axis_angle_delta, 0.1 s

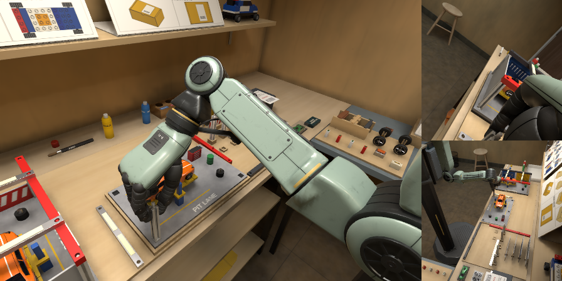R 399 -146 917, 5 5 -100, 74 67 8, 0, tips 21 44 148, 21 71 150, 8 54 76, -13 52 67. Base. Camera 326 148 1292, -6 -82 -57, -100 2 8

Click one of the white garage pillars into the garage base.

position: 0.0 0.0 -0.4; rotation: -0.19 -0.55 -0.82 0.1; gripper: 0.0; thumb: 0.1 1.1 -0.4; index: 0.2 -1.2 -0.4; middle: 0.0 0.0 0.0; ring: 0.0 0.0 0.0
base: 0.0 0.0 0.0
